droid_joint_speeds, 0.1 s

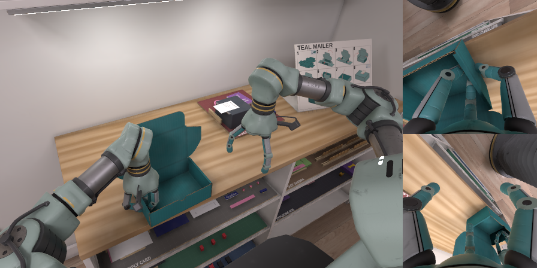R joints 94 48 -77 110 -130 131 90, 458 -237 143, 0 0 -100, -27 96 0, 121, tips 0 -69 147, 60 35 147, -59 34 147. L joints 80 21 -77 89 -143 123 118, 529 83 28, 0 0 -100, -8 100 0, 2, tips 0 17 144, 5 1 146, -5 0 146. Torso joints 256. Base. Camera 65 199 650, 66 -43 -62, -52 -85 3

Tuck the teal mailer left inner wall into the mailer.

[0.01, -0.04, -0.01, -0.03, -0.01, 0.01, 0.00, 0.14, 0.000, 0.000, 0.000, 0.000, 0.000, 0.000, 0.000, 0.000, 0.000, -0.01, 0.02, 0.01, -0.02, 0.01, -0.02, -0.03, 0.79, 0.000, 0.000, 0.000, 0.000, 0.000, 0.000, 0.000, 0.000, 0.000, 0.000, 0.063, -0.211, 0.24]
